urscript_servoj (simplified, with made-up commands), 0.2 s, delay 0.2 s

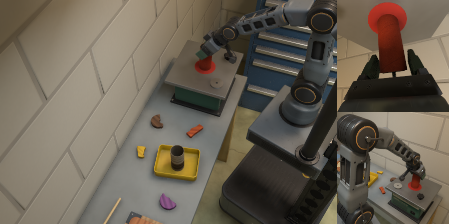R joints -9 0 126 2 18 -2, 492 72 254, 57 10 -81, -16 99 1, 67. Torso joints 479. Camera -132 1010 1287, 41 -45 -79, -77 -64 -4
servoj([-0.1591, -0.0037, 2.2053, 0.0382, 0.3173, -0.0313])
rq_move(73)
set_torso([0.479])

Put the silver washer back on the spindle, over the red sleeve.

servoj([-0.1595, -0.0200, 2.2095, 0.0391, 0.3298, -0.0314])
rq_move(65)
